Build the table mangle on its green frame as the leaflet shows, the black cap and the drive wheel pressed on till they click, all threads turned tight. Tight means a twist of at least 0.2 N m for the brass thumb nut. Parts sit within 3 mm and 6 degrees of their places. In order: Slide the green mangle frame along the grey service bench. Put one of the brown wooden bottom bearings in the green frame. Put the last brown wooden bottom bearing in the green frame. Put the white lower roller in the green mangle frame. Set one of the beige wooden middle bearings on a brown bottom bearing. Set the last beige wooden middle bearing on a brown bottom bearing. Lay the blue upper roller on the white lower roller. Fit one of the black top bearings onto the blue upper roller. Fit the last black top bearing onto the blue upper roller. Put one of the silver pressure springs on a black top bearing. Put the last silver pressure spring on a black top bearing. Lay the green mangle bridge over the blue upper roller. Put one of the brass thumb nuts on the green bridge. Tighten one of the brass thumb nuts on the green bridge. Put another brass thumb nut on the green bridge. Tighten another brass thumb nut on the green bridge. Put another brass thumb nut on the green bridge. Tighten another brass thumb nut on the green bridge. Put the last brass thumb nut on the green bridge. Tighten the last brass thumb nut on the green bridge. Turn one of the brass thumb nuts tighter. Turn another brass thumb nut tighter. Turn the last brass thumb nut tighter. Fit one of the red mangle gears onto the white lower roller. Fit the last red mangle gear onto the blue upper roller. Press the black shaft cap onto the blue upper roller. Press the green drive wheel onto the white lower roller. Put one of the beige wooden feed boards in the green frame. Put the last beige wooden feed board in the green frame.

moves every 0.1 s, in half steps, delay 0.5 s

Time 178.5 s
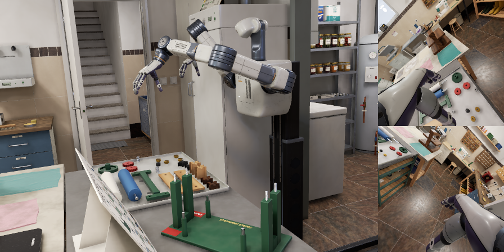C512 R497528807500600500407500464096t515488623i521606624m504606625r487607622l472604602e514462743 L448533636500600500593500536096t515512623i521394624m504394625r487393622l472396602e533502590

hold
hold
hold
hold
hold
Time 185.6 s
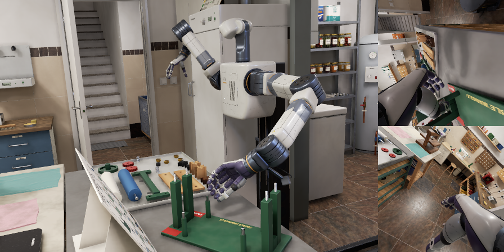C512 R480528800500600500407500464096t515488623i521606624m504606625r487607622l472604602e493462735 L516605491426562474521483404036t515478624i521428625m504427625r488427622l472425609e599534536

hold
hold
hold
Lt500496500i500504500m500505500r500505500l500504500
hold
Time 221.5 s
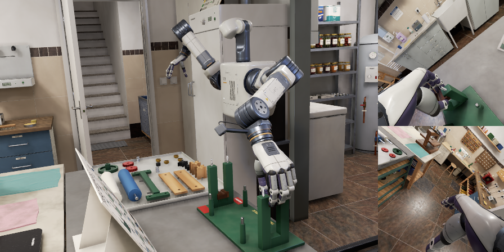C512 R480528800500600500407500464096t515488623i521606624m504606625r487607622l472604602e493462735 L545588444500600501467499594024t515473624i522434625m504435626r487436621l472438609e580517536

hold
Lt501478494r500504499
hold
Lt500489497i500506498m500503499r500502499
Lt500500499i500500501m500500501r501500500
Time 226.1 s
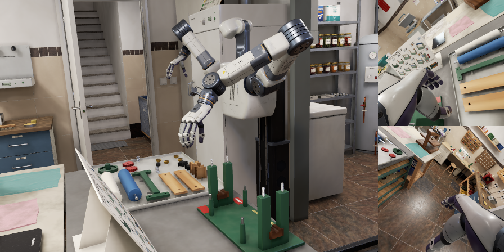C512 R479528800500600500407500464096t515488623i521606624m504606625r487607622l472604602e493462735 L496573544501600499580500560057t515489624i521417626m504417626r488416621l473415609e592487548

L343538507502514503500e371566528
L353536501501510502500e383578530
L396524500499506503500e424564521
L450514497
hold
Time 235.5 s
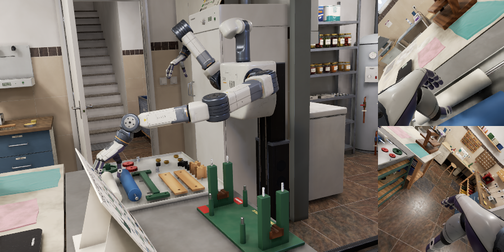C512 R480528800500600500407500464096t515488623i521606624m504606625r487607622l472604602e493462735 L418606552500600500594500535057t515489624i521417626m504417626r488416621l473415609e523546561

hold
L500500500
hold
Lt500495500i500505500m500506500r500505500l500504500
hold
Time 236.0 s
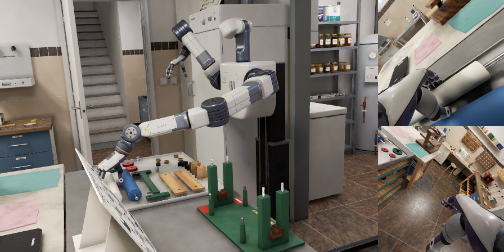C512 R479528800500600500407500464096t515488623i521606624m504606625r487607622l472604602e493462735 L417614552500600500594500535057t515489624i521417626m504417626r488416621l473415609e522551564

Lt500495500i500505500r500505500l500504500
Lt500496500i500505500m500506500r500505500l500503500
Lt500496500i500505500m500501500r500505500l500504500
Lt500501500i500501500m500501499r500505500l500505500
Lt501484497i500507498m500504498r500501500l500506500
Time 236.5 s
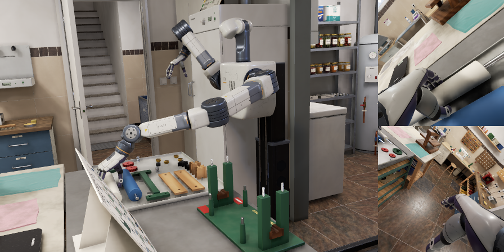C512 R479528800500600500407500464096t515488623i521606624m504606625r487607622l472604602e493462735 L417615552500600500594500535055t515488624i521418626m504418626r488417621l473416610e522551564

Lt502467491i500515496m500509497r500503500
Lt504456484i500522494m500512496r500505499
Lt504458485m500512497
Lt504458485i499523494m501514497l500502500
hold
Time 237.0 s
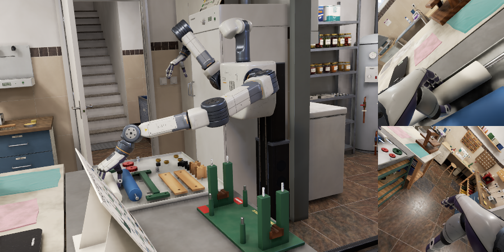C512 R479528800500600500407500464096t515488623i521606624m504606625r487607622l472604602e493462735 L417615552500600500594500535046t515485624i521424626m504424625r488424621l473424609e522551564

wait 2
L500458500e505474488
L503416498e509454476
L516380488e529440458
L540376477e548444447
L577390453t502458484i500524494r501506499l500502500e576452428
L607408434500498500500e604460420
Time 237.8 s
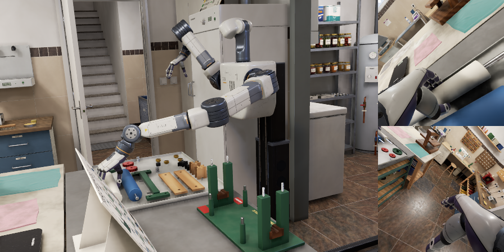C512 R479528800500600500407500464096t515488623i521606624m504606625r487607622l472604602e493462735 L418615552500600500594500535042t515482624i521425625m504425625r487424621l472427610e522551564

L627428420e625468421
L631434418e628474433
L633436419502498499500e630476446
L633440422e628478459
L634444421500498500500e627480468
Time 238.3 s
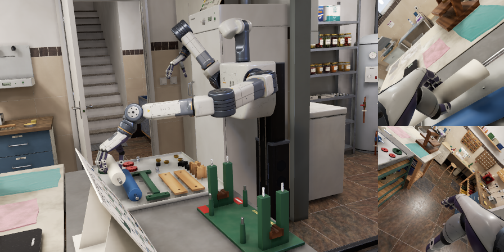C512 R479528800500600500407500464096t515488623i521606624m504606625r487607622l472604602e493462735 L424593548500600500594500535042t517482624i521425625m504425626r487425621l473428610e530540553

L635450418e626484478
L637456414500498500500
L637458414t500458484l501502499
L637464417502498499500
L637470417
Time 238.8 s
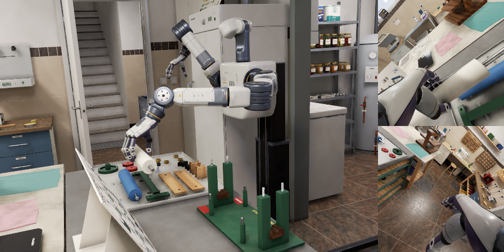C512 R479528800500600500407500464096t515488623i521606624m504606625r487607622l472604602e493462735 L455578528500600500593500537042t517482624i521425625m504425626r488425621l473428610e560534538

L637476417500498500500
L638480416
L639486413500498500500
L637492417
L623502425500496500500
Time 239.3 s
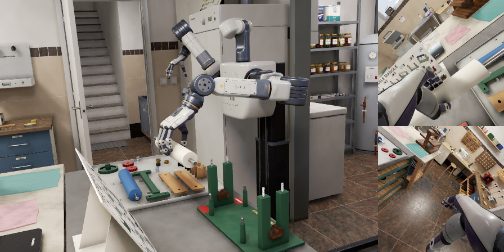C512 R479528800500600500407500464096t515488623i521606624m504606625r487607622l472604602e493462735 L487569508500600500592500538042t517482624i521425625m504425626r488425621l473429609e589531535

L603514438
L562534464499498498500
L528544484
L503534498
hold
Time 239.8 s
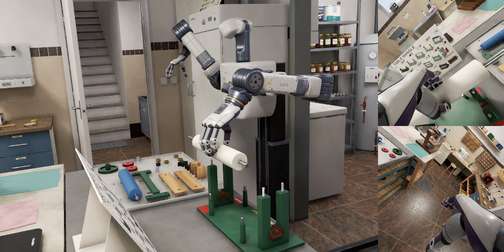C512 R479528800500600500407500464096t515488623i521606624m504606625r487607622l472604602e493462735 L520566487500600500592500539042t517482624i521425625m504425626r488425621l473429609e610530539

hold
hold
hold
hold
L499494503
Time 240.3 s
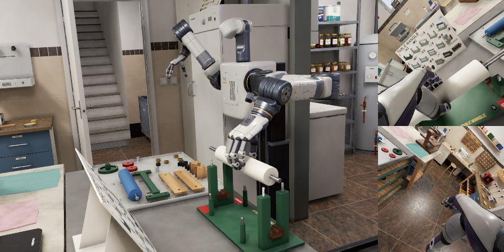C512 R480528800500600500407500464096t515488623i521606624m504606625r487607622l472604602e493462735 L534574478500600500591500541042t516482624i521425625m504425626r488425621l473429609e616530542

L500492504
hold
hold
hold
hold
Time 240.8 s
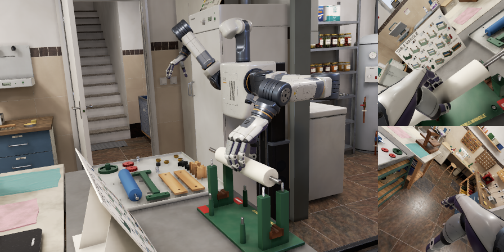C512 R479528800500600500407500464096t515488623i521606624m504606625r487607622l472604602e493462735 L534575478500600500591500541042t516482624i521425625m504425626r488425621l473429609e616530542

L497512499498504501500
L496530498497506499500
L499554498
L500564500
L501572502t499458484i499523494l500502500
L501570502
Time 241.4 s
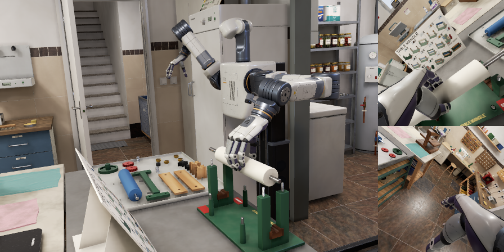C512 R479528800500600500407500464096t515488623i521606624m504606625r487607622l472604602e493462735 L534574479500600500591500541042t516482624i521425625m504425626r488425621l473429609e617530542

L501560502
L501546502
L499524503
hold
hold
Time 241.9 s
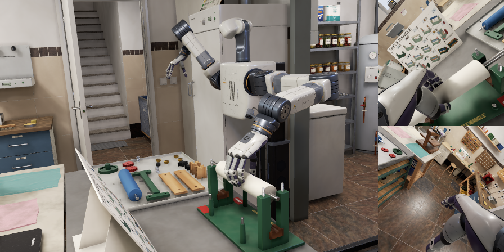C512 R479528800500600500407500464096t515488623i521606624m504606625r487607622l472604602e493462735 L533588478501600499592500538042t516482624i521425625m504425626r488425621l473429609e615530541

hold
L501496502
L500502500
L500506500
L501506502
